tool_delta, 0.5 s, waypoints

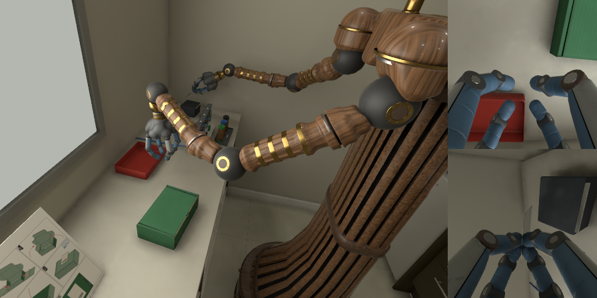R -122 639 1648, -75 62 23, 21 56 -80, 2, tips 0 -11 178, 11 0 178, 0 10 179, -11 -1 179. L -187 666 912, 9 100 -2, 55 -6 -83, 40, tips 0 30 179, 29 0 178, 0 -30 179, -29 0 179. Base. Camera 846, 6 56 83, 99 -12 0

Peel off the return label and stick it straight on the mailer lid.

R420510479504497500498t500508496i488500493m499487492r513502492 L500500500500500500501t500500500i500500500m500500500r500500500 B500500500
